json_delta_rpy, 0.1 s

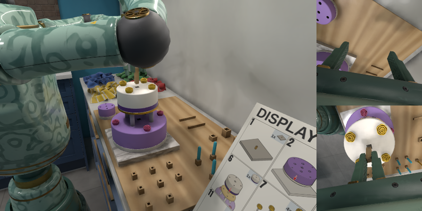R 389 -105 283, 0 0 -100, 100 9 0, 11. L 451 195 193, 5 -18 -98, 94 34 -1, 80. Base. Camera 256 -721 431, 29 87 -40, 95 -32 -1

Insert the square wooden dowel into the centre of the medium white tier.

{"right": {"position": {"x": -0.4, "y": -0.8, "z": -3.0}, "grip": 0.00}}
